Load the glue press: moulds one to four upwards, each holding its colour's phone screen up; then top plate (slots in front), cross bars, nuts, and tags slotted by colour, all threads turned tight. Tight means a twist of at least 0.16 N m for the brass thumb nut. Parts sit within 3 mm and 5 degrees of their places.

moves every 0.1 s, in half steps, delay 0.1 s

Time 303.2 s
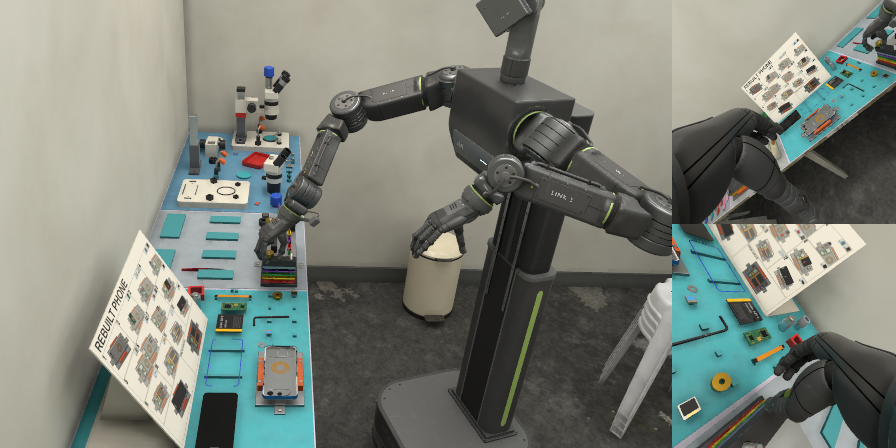C529 R472731607500600500412500453027t512519604i520557605m506559605r491536547l482535543e519648678 L562661514500600500600500509081t513510603i518411604m503410605r489410602l476412586e657630498

R483500580500494500500m499496500l501499504e505484550
R468504540500494500500t500501500m499493499r500499504l501499502e495484503
R455502490500494500500i498490499m499497500l500500501
R472498451500492500500i499494499m499500500l500500501
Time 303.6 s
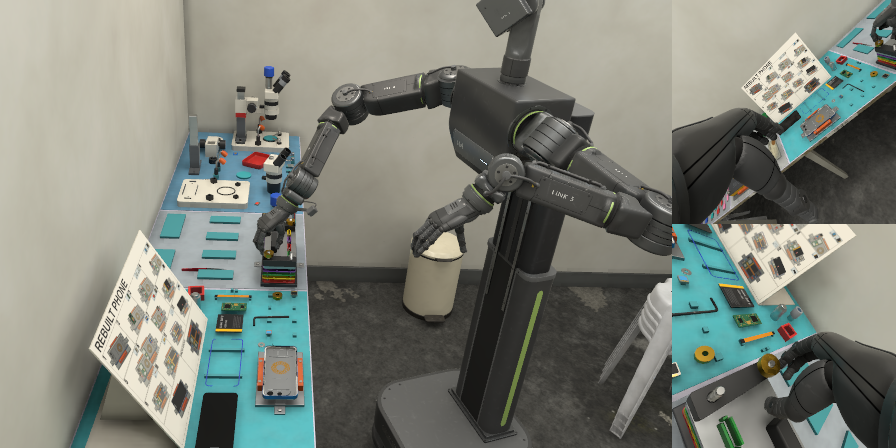C529 R468731619500600500414500449030t512519604i520563606m506559605r491534553l482533548e520645686 L562661514500600500600500509081t513510603i518411604m503410605r489410602l476412586e657630498

R506496437500492500500i500499500m500501500
R527498430500492500500r500500501
R530498432500492500500t503501500l500500501
R541498464500492500500t510507500
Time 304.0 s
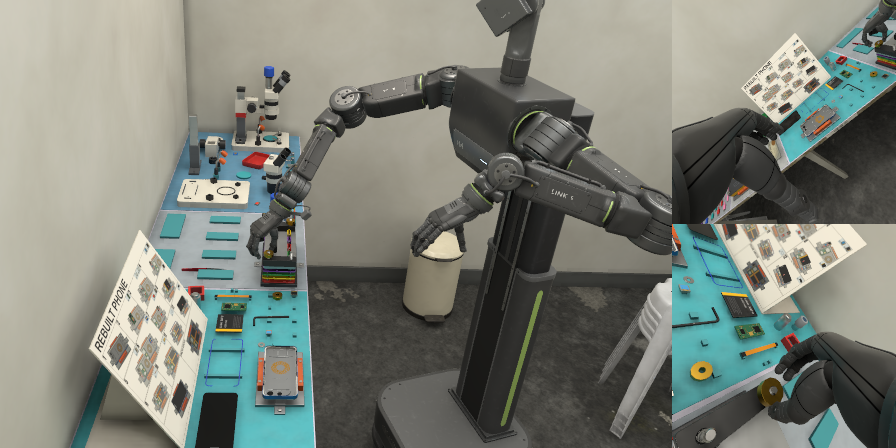C529 R466731610500600500416500445033t504513604i520559605m505559605r491534555l482533549e518645676 L562661515500600500600500509081t513510603i518411604m503410605r489410602l476412586e657630498

R549500509500492500500t509513500
R525500548500494500500t503505500e503490551
R488498566498494500500t500501500e501482543
R472498576498492500500t498499500e500476537
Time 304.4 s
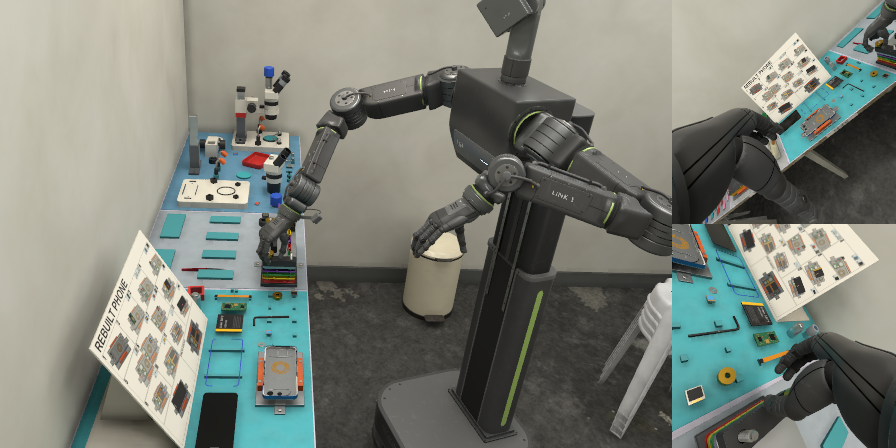C529 R473731608500600501419500441026t514521605i520559605m505559605r491534555l482533550e519646679 L562661514500600500600500509081t513510603i518411604m503410605r489410602l476412586e657630498

R474500578500492500500e500478535
R465502537502494500500m499495499
R457502483502494500500i498490499
R480496447500492500500
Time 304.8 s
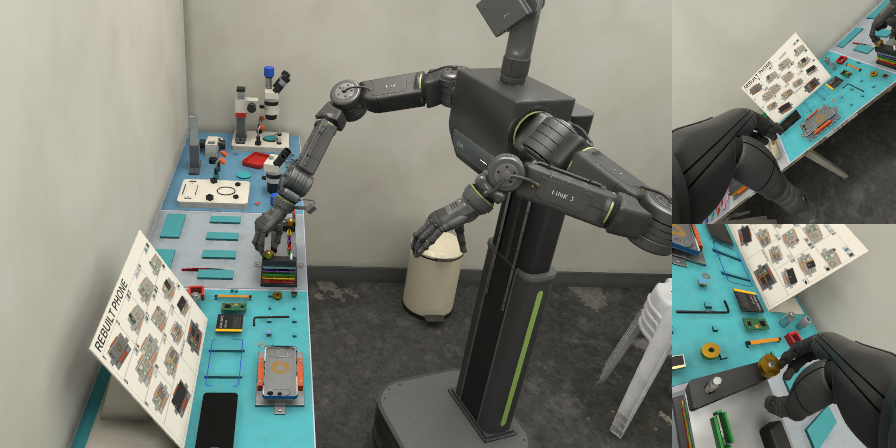C529 R468731619500600500422500437029t513520605i520563606m505560605r491534555l482533550e519642684 L562661514500600500600500509081t513510603i518411604m503410605r489410602l476412586e657630498

R515496437500492500500i500499500
R534498435500492500500m500501500
R539498436498492500500
R547498471498492500500t510508500i500501500e502506500
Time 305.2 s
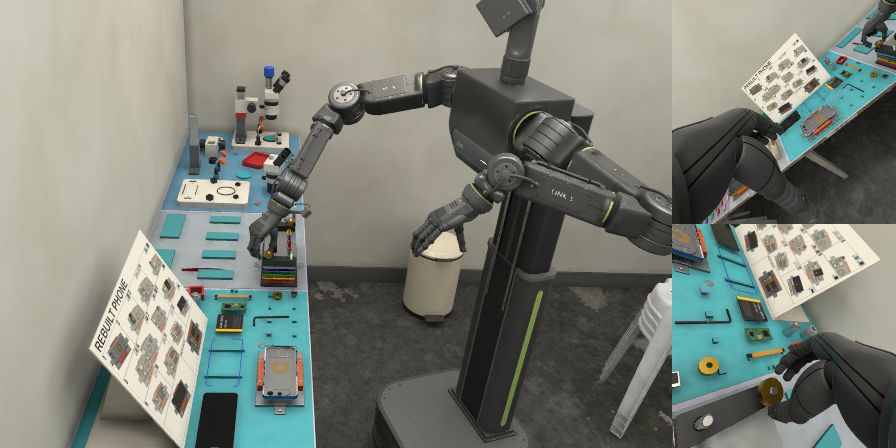C529 R466731611500600501425500434030t506516604i520558605m505559605r491534555l482533550e517642675 L562661514500600500600500509081t513510603i518411604m503410605r489410602l476412586e657630498

R549500516500494500500t509514499e505500540
R518500551500494500500t503506499e502488547
R482500564500494500500t499500500e497478525
R461498572498492500500e495466513
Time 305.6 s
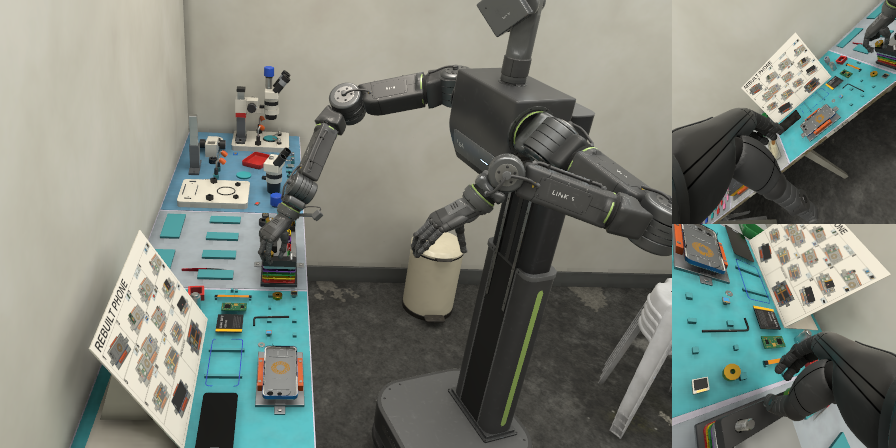C529 R473731608500600500428500430026t515521604i520559605m505560605r491534555l482533550e518642678 L562661514500600500600500509081t513510603i518411604m503410605r489410602l476412586e657630498

R463500572500492500500m500497499e494470510
R463500535500494500500m500494499e493476479
R459500483500494500500i499490499m500498500e493502440
R480496449500494502500e494510436
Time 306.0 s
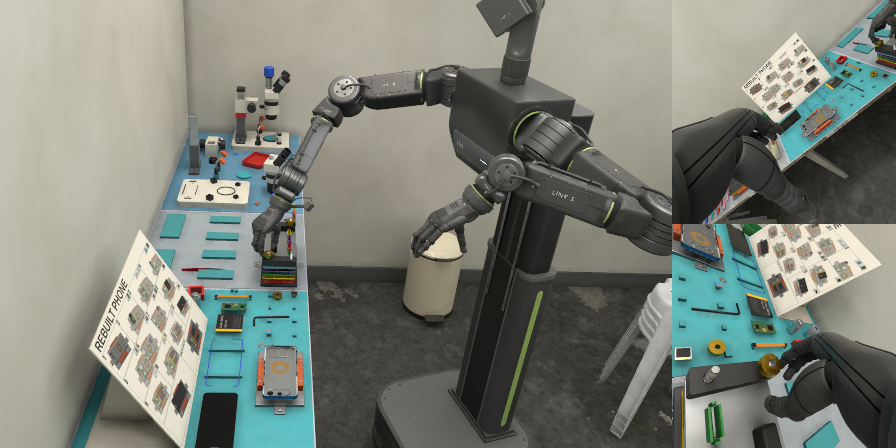C529 R467731618500600500431500427031t513520604i521566606m505560605r491534555l482533550e517637679 L562661514500600500600500509081t513510603i518411604m503410605r489410602l476412586e657630498

R518498443500492502500i500499500e502514471
R543498443500492500500e505520493
R547498438500494500500e506526492
R549498464498494500500t508505500
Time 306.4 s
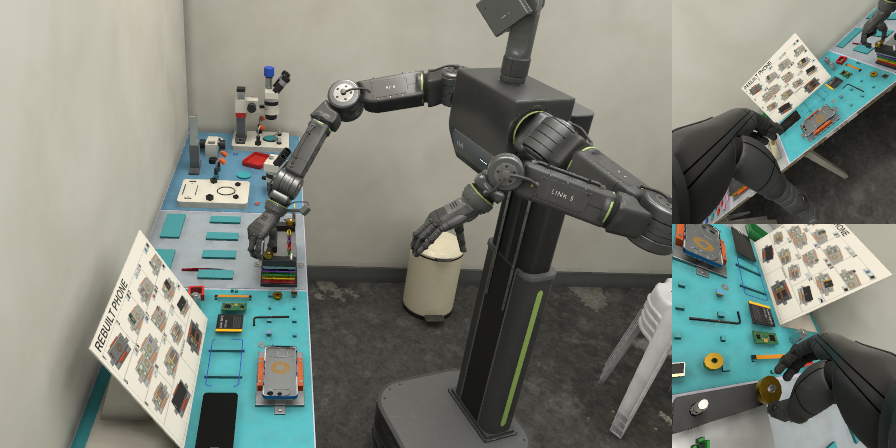C529 R466731610500600501435500424031t505515604i520558605m505559605r491534555l482533550e516639673 L562661514500600500600500509081t513510603i518411604m503410605r489410602l476412586e657630498

R551498509498494500500t510512500
R523500546500492500500t504507500
R484500557500492500500t500502500e499480521
R457498563500492500500t499500500e498488511
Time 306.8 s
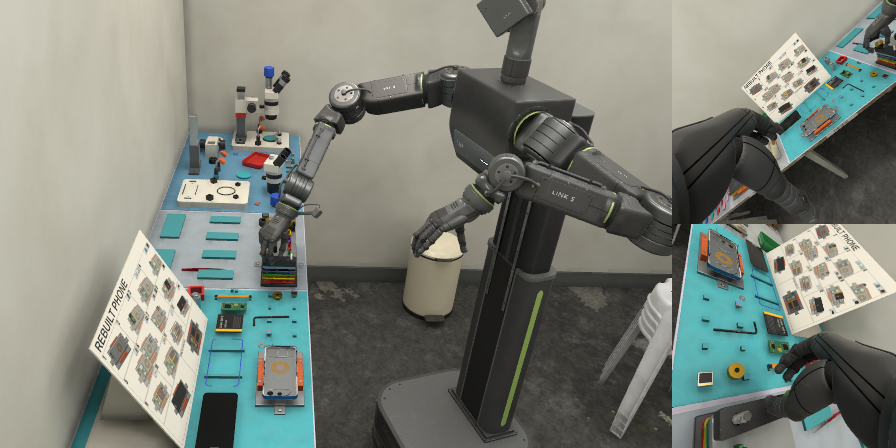C529 R474731608500600500438500421026t514520604i520559605m505559605r491534555l482533550e517641678 L562661514500600500600500509081t513510603i518411604m503410605r489410602l476412586e657630498

R450498571500494500500e509512531
R455498539500494500500t499499500e512534516
R458500487500492500500i498492499e510546471
R487498450498492500500i499493499
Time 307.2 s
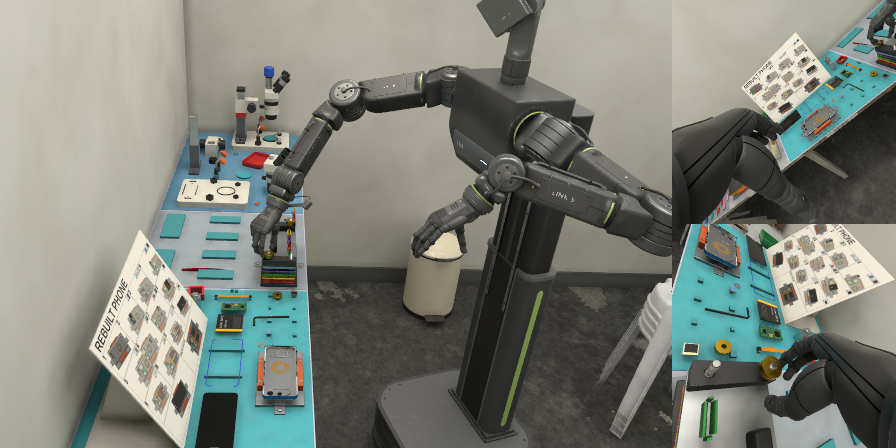C529 R466731618500600500442500419029t513520604i521564606m505559605r491534555l482533550e518642681 L562661514500600500600500509081t513510603i518411604m503410605r489410602l476412586e657630498

R524500443500492500500i500499500
R549500446500494500500
R555498444500492500500
R555498471498492500500t508505500
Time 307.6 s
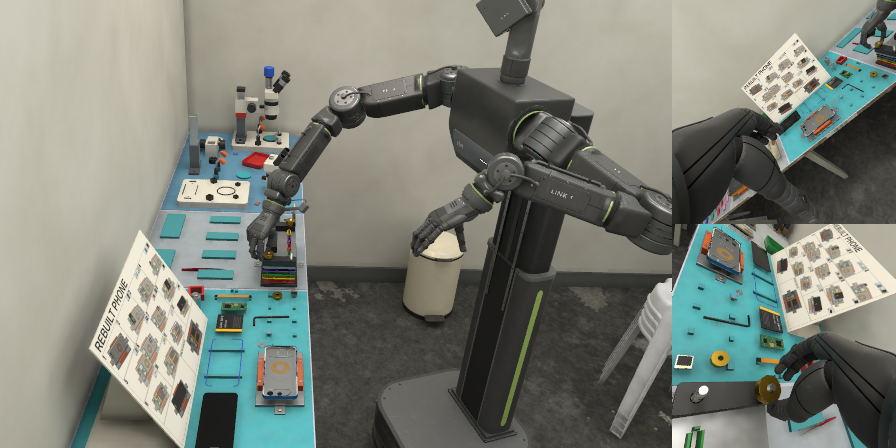C529 R465731611500600500445500416028t509518604i520558605m505559605r491534555l482533550e518644675 L562661515500600500600500509081t513510603i518411604m503410605r489410602l476412586e657630498

R551498515498492500500t510512500e502490536
R519500547500494500500t504508499e508508554
R475498553500494500500t500502500e516530544
R449498557500492500500e519542529
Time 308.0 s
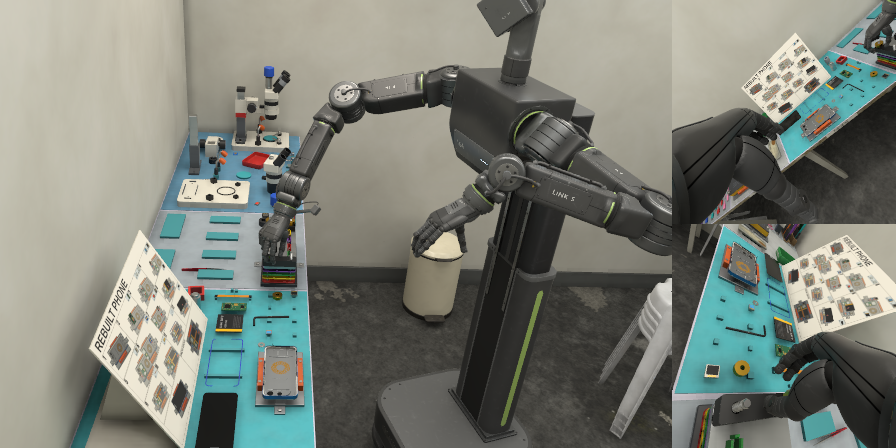C529 R474731609499600500450500413026t514520604i520559605m505559605r491534555l482533550e517641678 L562661514500600500600500509081t513510603i518411604m503410605r489410602l476412586e657630498

R445498564500492500500t499499500e520542526
R454500533500492500500e513538495
R463500480500494500500i498492499e505532448
R477500452498494500500i499494499e499524431
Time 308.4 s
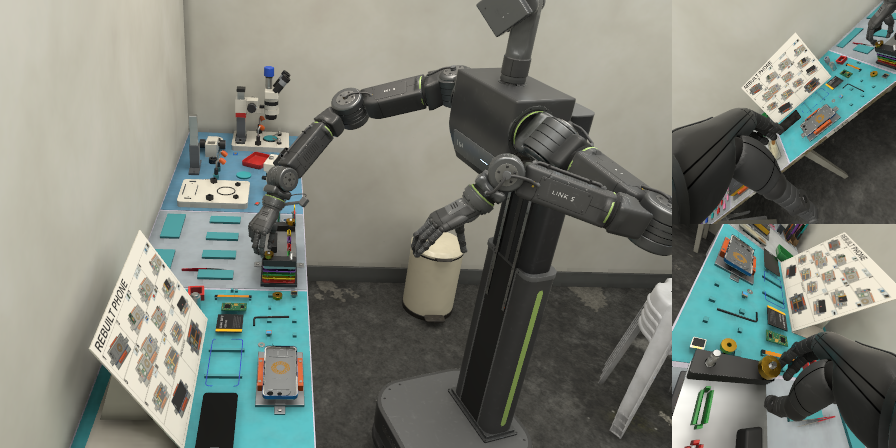C529 R465731618499600500454500411029t513520604i521564606m505559605r491534555l482533550e520648682 L562661514500600500600500509081t513510603i518411604m503410605r489410602l476412586e657630498

R489500461i500499500e499514451
R498498484e498506480
hold
R502498502500500500500
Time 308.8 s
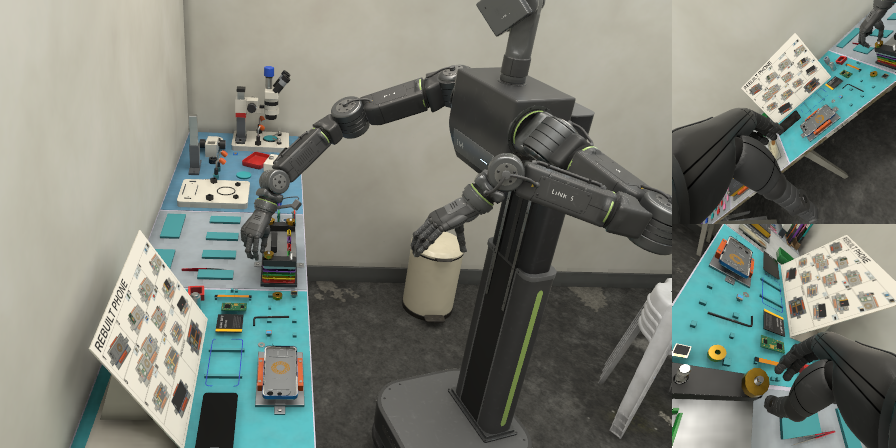C529 R462731611500600500456500410027t513520604i520559605m505559605r491534555l482533550e520651674 L562661514500600500600500509081t513510603i518411604m503410605r489410602l476412586e657630498

hold
hold
R502498502
hold
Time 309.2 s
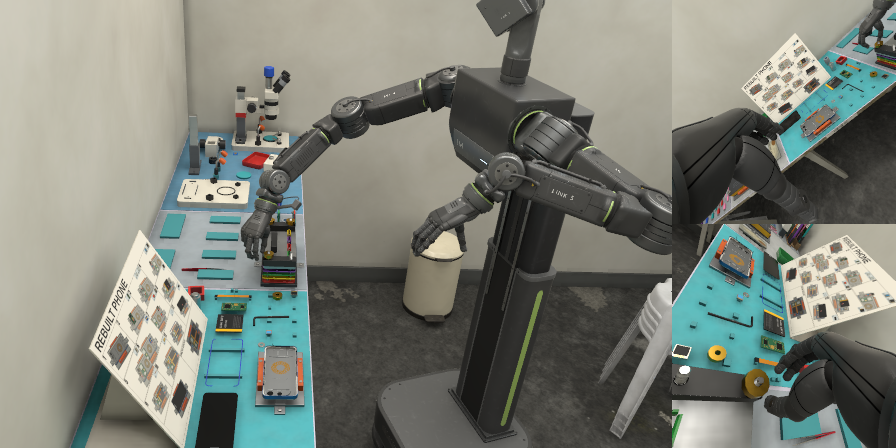C529 R462731611500600500457500410027t513520604i520559606m505559605r491534555l482533550e520651674 L562660515500600500600500509081t513510603i518411604m503410605r489410602l476412586e657630498

R508498500
R531498493
R553498482
R564498465
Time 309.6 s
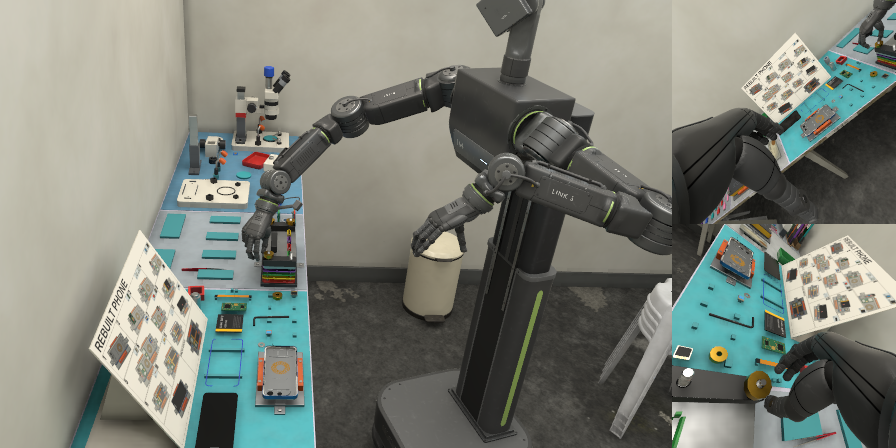C529 R463731610500600500457500410027t513520604i520559606m505559605r491534555l482533550e520650675 L562661514500600500600500509081t513510603i518411604m503410605r489410602l476412586e657630498

R563498461
R556498494t511508501
R532498534t508511500
R491500551t502504500
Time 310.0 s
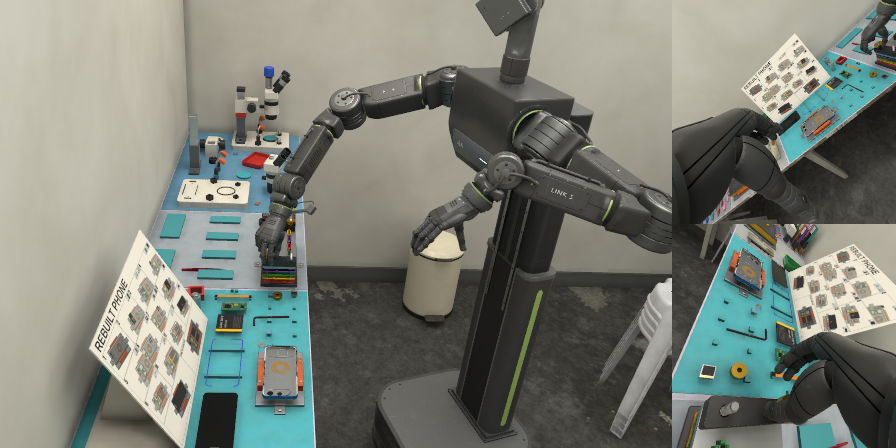C529 R473731606499600500457500410030t512517605i520559606m505559605r491534555l482533550e518645676 L562660515500600500600500509081t513510603i518411604m503410605r489410602l476412586e657630498

R456498551t499500500
R443500558t498499500
R446500553
R457502508m500496499
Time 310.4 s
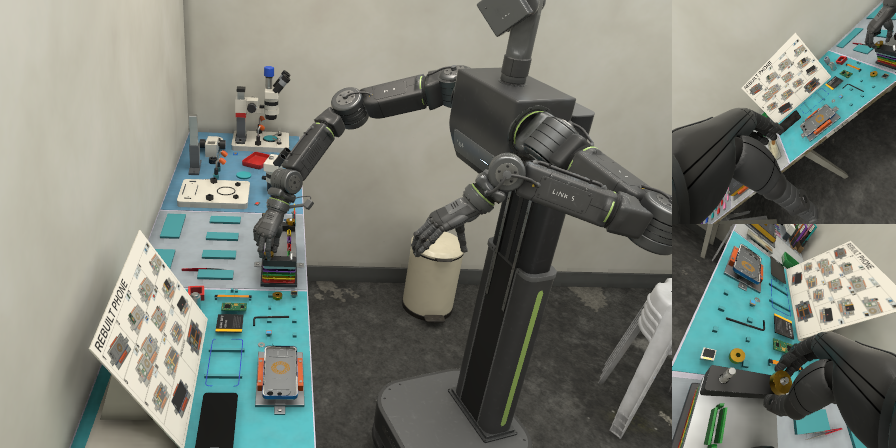C529 R469731614500600500457500410030t514520605i521564606m505562606r491534555l482533550e520648682 L562661514500600500600500509081t513510603i518411604m503410605r489410602l476412586e657630498

R477500460i498490499
R512498444i499496499e489492453
R544498451i500499500e486472483
R559498454i500501500m500501500e486466491
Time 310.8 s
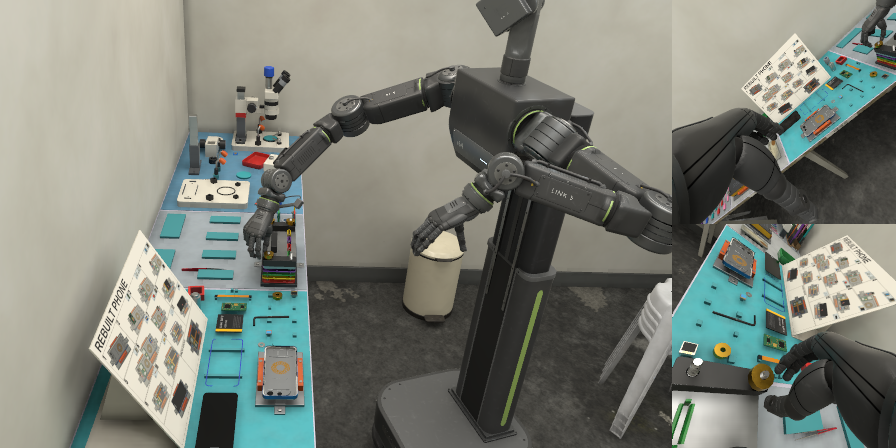C529 R464732612500600500457500410026t513520605i520558605m505559605r491534555l482533550e520650676 L562660515500600500600500509081t513510603i518411604m503410605r489410602l476412586e657630498

R561498460
R554498496t509509500i500501500
R533498536t507512499
R492498553t501503499
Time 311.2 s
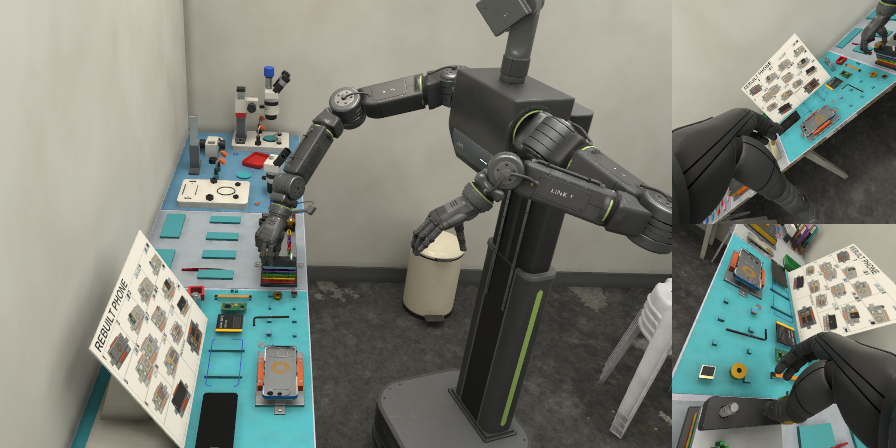C529 R473732606499600500457500410030t512517605i520559605m505560605r491534555l482533550e518644676 L562660515500600500600500509081t513510603i518411604m503410605r489410602l476412586e657630498

R456498551t499500500
R443500558
R448500551m499496499
R457502508i499495499m499495499
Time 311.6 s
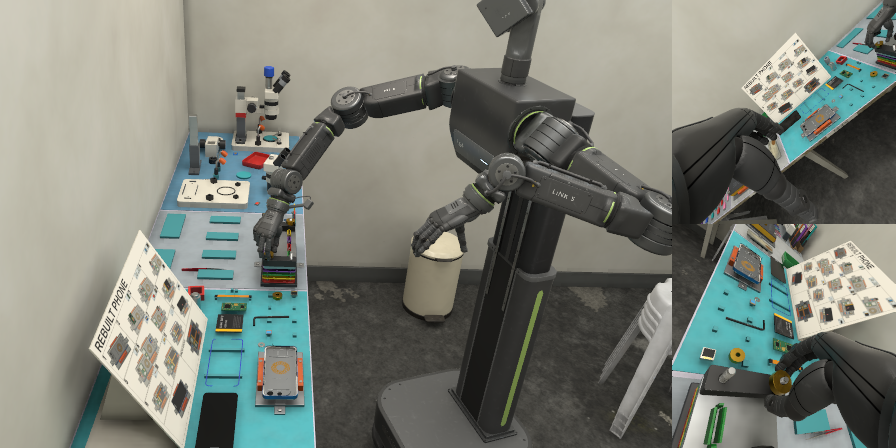C529 R469731614500600500457500410031t513520604i521564606m506563606r491534555l482533550e520647681 L562661514500600500600500509081t513510603i518411604m503410605r489410602l476412586e657630498

R477500460i499490499m500499500
R514500444i500496499e492494455
R544498451i500499500
R559498454i500501500
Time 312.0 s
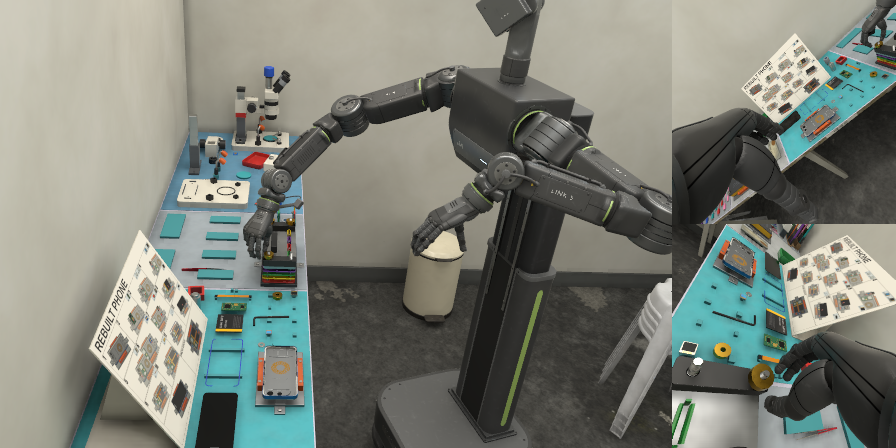C529 R464732612500600500457500410026t513520605i520558605m505559605r491534555l482533550e520650676 L562660515500600500600500509081t513510603i518411604m503410605r489410602l476412586e657630498

R561498460t505502500
R554498496t510509500
R533498536t507512499
R492498553t502503499
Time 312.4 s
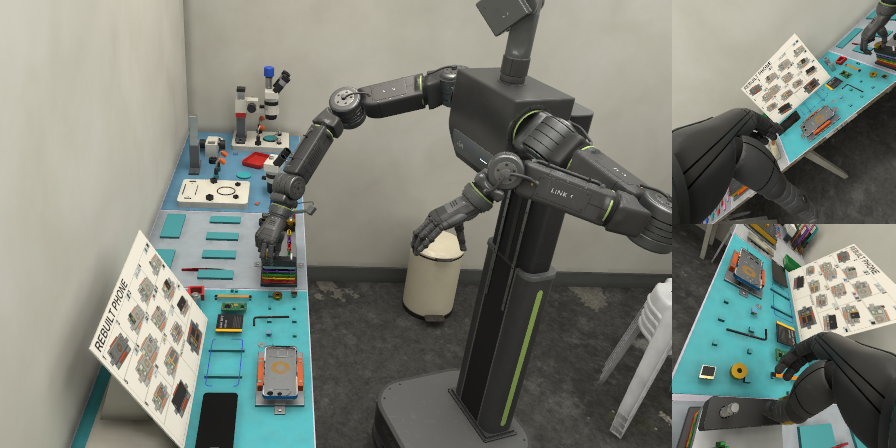C529 R473732606499600500457500410029t512517605i520559605m505559605r491534555l482533550e518644676 L562660515500600500600500509081t513510603i518411604m503410605r489410602l476412586e657630498

R456498551t499500500
R443500558
R446500551
R457500508t499499500m499495499
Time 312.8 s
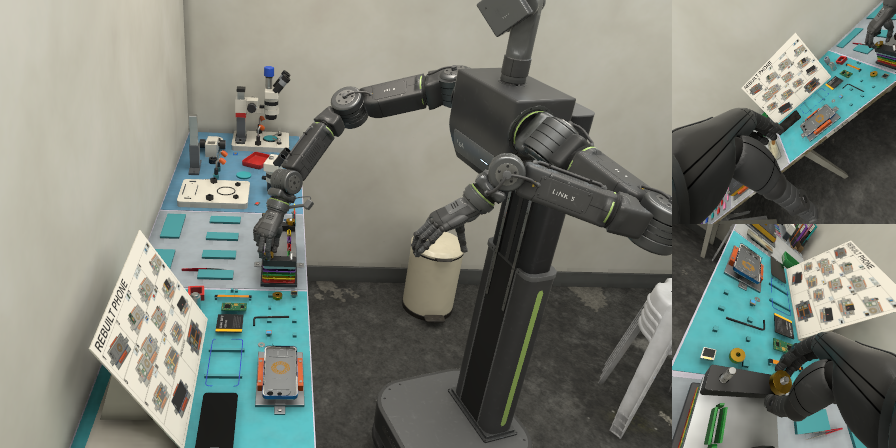C529 R469731614500600500457500410031t513520604i521564606m506563606r491534555l482533550e520647681 L562661514500600500600500509081t513510603i518411604m503410605r489410602l476412586e657630498

R477500460500502500500i498490499m500499499
R514498444i499496500e489492453
R541498462i500499500m500501500
R543498492i500501500
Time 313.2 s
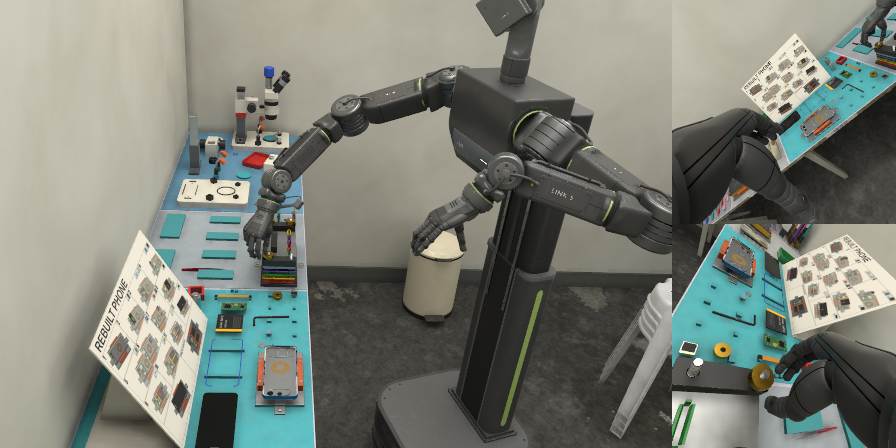C529 R464732612500600500456500410027t513519604i519558605m505559605r491534555l482533550e520650676 L562660515500600500600500509081t513510603i518411604m503410605r489410602l476412586e657630498

R533500511t505501500
Rt509503500i500501500
Rt506504500
Rt501501500
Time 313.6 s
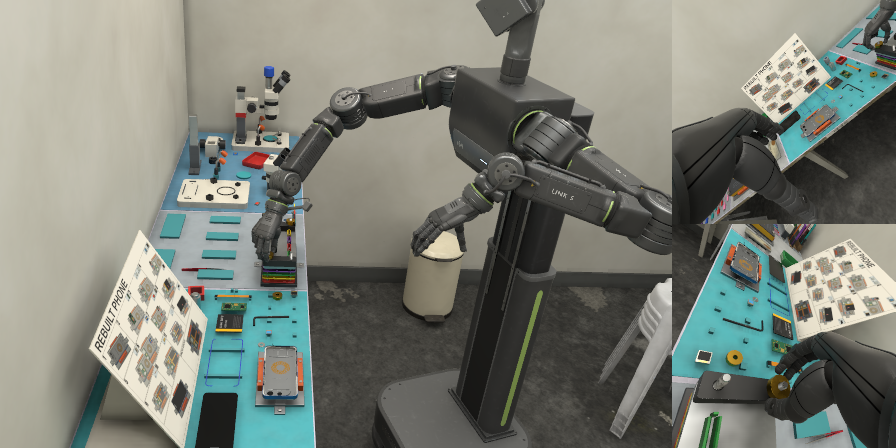C529 R469732611500600500456500410029t511518604i519559605m505559605r491534555l482533550e519646679 L562661515500600500600500509081t513510603i518411604m503410605r489410602l476412586e657630498

Rt499500500
hold
Rt499503500i500497500m500497500
Rt499504500i500496500m500495500
